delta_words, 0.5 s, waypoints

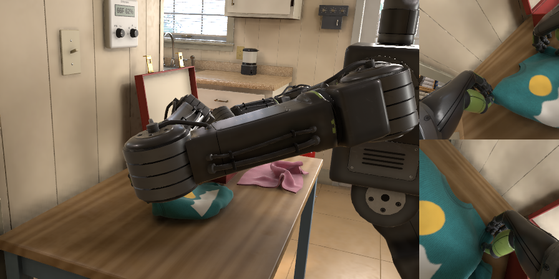R -59 443 1083, -2 100 1, -98 -2 18, 26, tips 15 26 125, 21 67 126, 4 68 125, -12 68 121, -28 70 109. L -115 369 866, -1 100 -1, 86 1 -51, 0, tips 16 -45 121, 21 -60 125, 4 -56 124, -13 -55 122, -28 -57 109. Base. Camera 461, 1 27 96, 100 -4 0

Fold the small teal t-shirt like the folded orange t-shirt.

R right 3 down 3 near 1 tipaway 0 close 24t502519495i500490498m500496499r500494500l500494500 L right 0t501493497i500509497m500501499r500500500l500500500 B500500500
